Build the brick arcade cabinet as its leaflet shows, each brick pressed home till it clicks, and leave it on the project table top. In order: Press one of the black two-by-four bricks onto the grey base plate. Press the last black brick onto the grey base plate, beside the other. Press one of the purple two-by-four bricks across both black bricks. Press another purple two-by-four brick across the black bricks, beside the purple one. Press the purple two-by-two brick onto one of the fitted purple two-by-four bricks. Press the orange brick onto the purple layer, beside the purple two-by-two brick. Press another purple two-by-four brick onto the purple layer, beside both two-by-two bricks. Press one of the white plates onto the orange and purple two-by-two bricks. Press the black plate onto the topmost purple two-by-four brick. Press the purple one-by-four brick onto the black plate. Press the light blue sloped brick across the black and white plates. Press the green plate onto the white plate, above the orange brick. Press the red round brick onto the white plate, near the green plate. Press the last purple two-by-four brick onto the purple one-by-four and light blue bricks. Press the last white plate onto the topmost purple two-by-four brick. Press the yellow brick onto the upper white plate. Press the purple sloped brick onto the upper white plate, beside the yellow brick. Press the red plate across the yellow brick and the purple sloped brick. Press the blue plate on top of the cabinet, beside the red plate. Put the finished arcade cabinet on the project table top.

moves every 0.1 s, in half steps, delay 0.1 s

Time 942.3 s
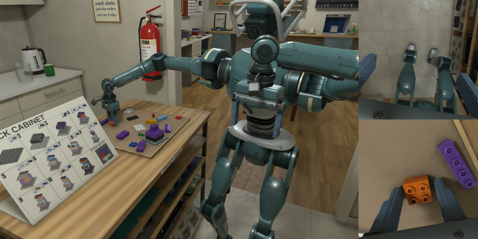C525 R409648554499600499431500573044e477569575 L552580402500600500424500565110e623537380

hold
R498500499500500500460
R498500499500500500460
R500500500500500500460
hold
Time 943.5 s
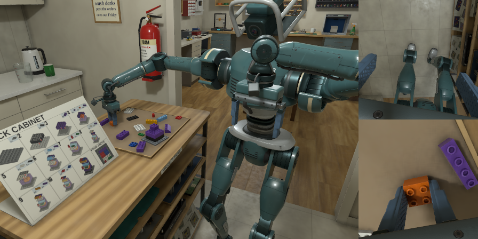C525 R411646553499600499431500572030e479569577 L552580402500600500424500565110e623537380

R568468449501496498500e539506538
R580468439500494500500e538512537
R583470436498494499500e534510530
R585470437499494497500e530506526
R586470435499494497500
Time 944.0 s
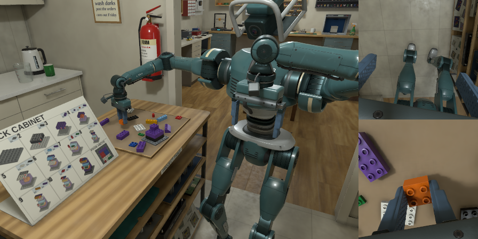C525 R431638538499600499427500569030e488571586 L552580402500600500424500565110e623537380

R588472436501494498500
R586470435501494498500
R586470435499494497500
R585472437499494497500
R579478441e492506494
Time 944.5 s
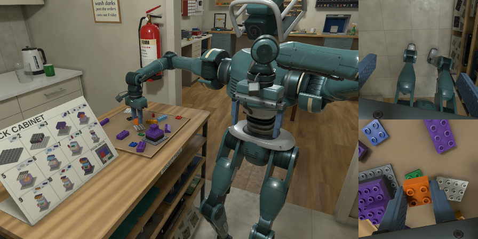C525 R453630522499600500424499565030e490570588 L552580402500600500424500565110e623538380

R571486448500496500500
R547496463498496499500
R528508480
R513508491499498497500
hold
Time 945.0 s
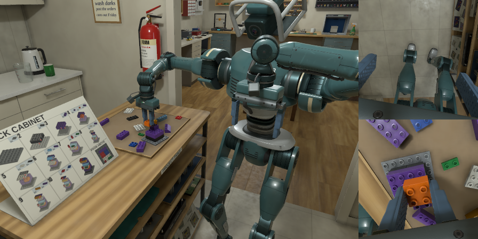C525 R464629514499600499422500563030e487570585 L552580402500600500424500565110e623537380

hold
hold
R498514499
R498528499
R498532499
R500528500
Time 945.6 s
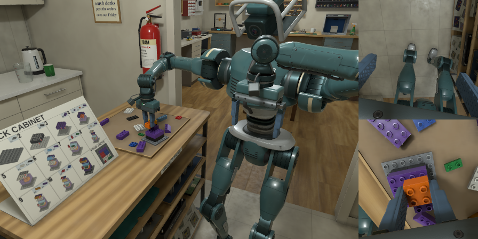C525 R464633513500600499422500562030e486570585 L552580402500600500424500565110e623537380

R500518500
R500512500
R500512500
R500514500
R500518500
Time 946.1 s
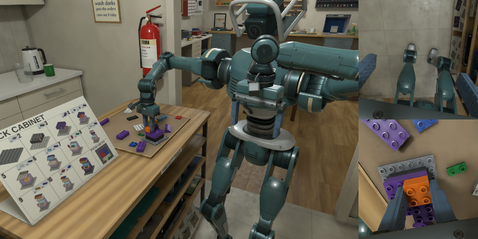C525 R464637513499600499422500563030e486570584 L552580402500600500424500565110e623537380

R500518500
hold
hold
R500510500
R500504500500500500511
R500502500
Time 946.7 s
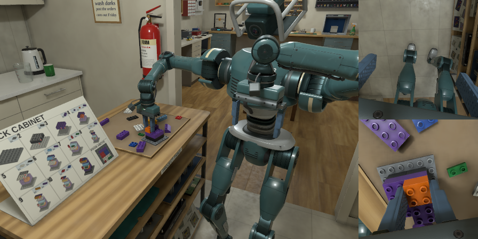C525 R464637513499600499422500563030e486570584 L552580402500600500424500565110e623537380

hold
hold
R500496500
R498480499
R498462495500502500500
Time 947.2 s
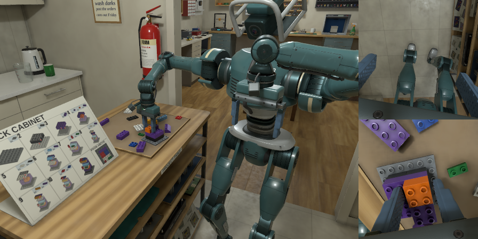C525 R464637513499600499422500563041e486570585 L552580402500600500424500565110e623537380

R496460487500512500500
R491466478500522500535
R487480469500532500500
R487492464500538500500
R487500464500540500500
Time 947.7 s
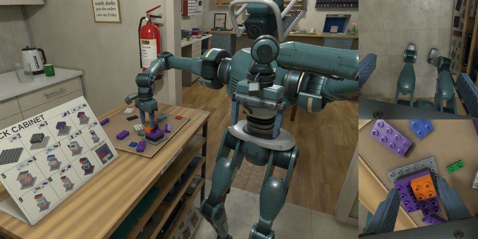C525 R462629508499600499434500575061e481569580 L552580402500600500424500565110e623537380

R487506464500540500500
R486510466500538500500
R486514466500538500500
R487516467500540500500
R488520470500540500500
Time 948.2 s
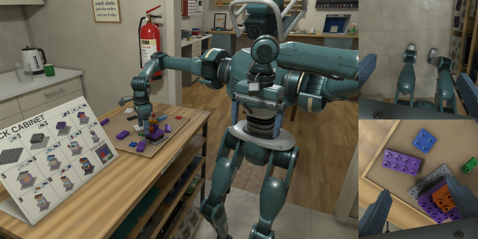C525 R458631499499600500465500594076e474567571 L552580402500600500424500565110e623537380

R489524472500540500500
R489528477500538500500
R493530483500538500500
R496530489500534500500
R498524495499526502500
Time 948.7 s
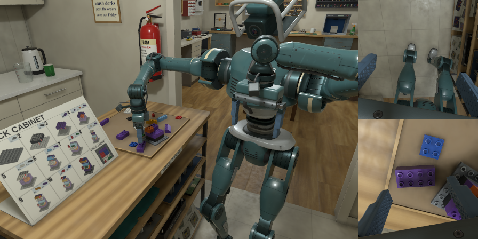C525 R456638493500600500500500600076e470568565 L552580402500600500424500565110e623537380

R499516497499516502500
hold
R500502500500502500500
hold
hold
R500512500
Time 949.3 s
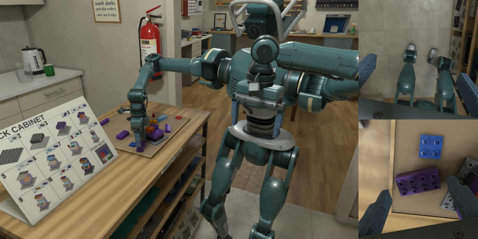C525 R456641492499600500510500600076e470568564 L552580402500600500424500565110e623537380

R500524500e496498496
R502532501e495498493
R500528500
R500522500
R500514500
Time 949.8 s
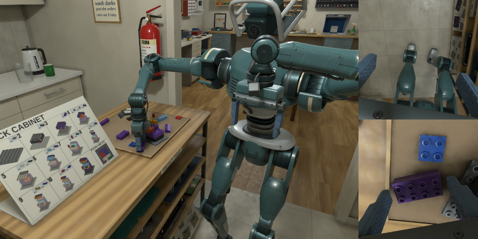C525 R456647492499600500510500600076e469568562 L552580402500600500424500565110e623537380

R499508502
hold
R500500500
R500500500500500500460
R500500500500500500460
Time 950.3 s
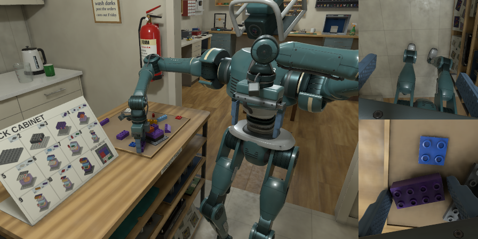C525 R456648492499600500510500600076e469569562 L552580402500600500424500565110e623537380

R500500500500500500460
R500500500500500500460
R500500500500500500490
R500500500500500500490
R500500500500500500490
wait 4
R500482500500504500500
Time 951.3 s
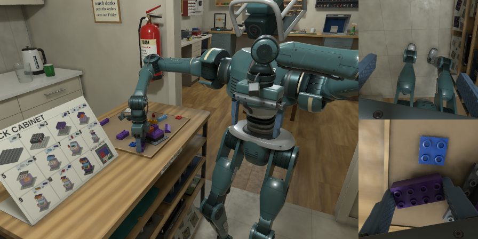C525 R456648492499600500510500600062e469569562 L552580402500600500424500565110e623537380

R502462501500508500500
R504440504500518500500
R509426509500530500500
R520428523501536498500
R531438536501536498500
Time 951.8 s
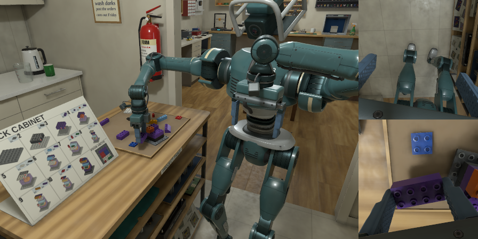C525 R458633495499600499529501596062e472567568 L552580402500600500424500565110e623537380

R544458551500536500500
R553476560500536500500
R555492561501536498500e557518560
R549502554501532498500
R533510537500522500500
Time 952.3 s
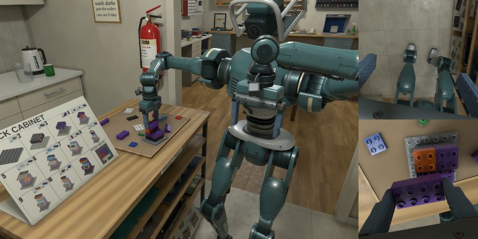C525 R470627509499600499558501582062e485570583 L552580402500600500424500565110e623538380

R519512521501514498500
R509510509
hold
hold
hold
R498514499
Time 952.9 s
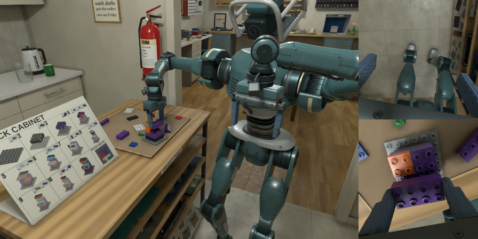C525 R473629512500600499563500578062e487570586 L552580402500600500424500565110e623537380

R498528499
R499532502
R500526500
R500518500
R500512500
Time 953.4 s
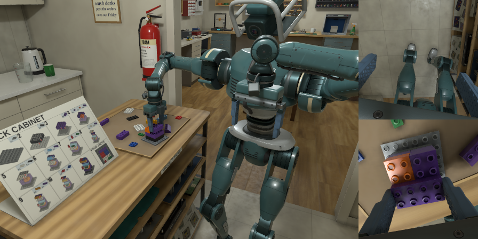C525 R473636512500600499562500578062e487570585 L552580402500600500424500565110e623537380

R500514500
R500518500
R500526500
R500530500500500500500
R500526500
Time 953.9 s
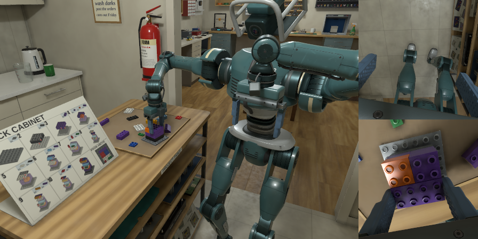C525 R473637512499600500562501578062e486569585 L552580402499600500424500565110e623537380

hold
hold
R500514500
R500504500500500500511
R500502500
hold
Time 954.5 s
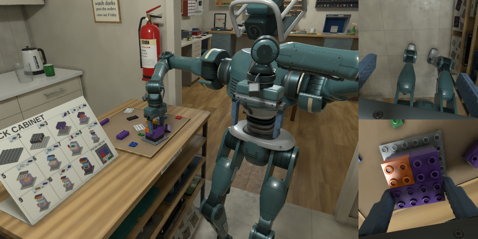C525 R472638512499600500562501578073e486570585 L552580402500600500424500565110e623538380

hold
R500496500
R499482502
R498462504
R494442513500496500500e518510513
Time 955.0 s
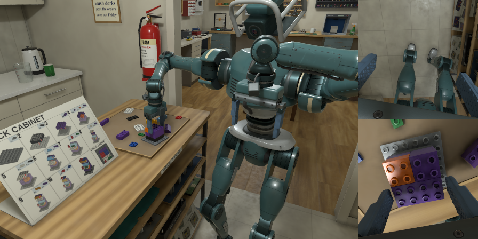C525 R472634512499600500562501578073e487570585 L552580402500600500424500565110e623537380

R486432524501492498500e525514521
R476446544501490498500
R466470564500488500500
R457496581500488500500
R453510590500486500500e563516536
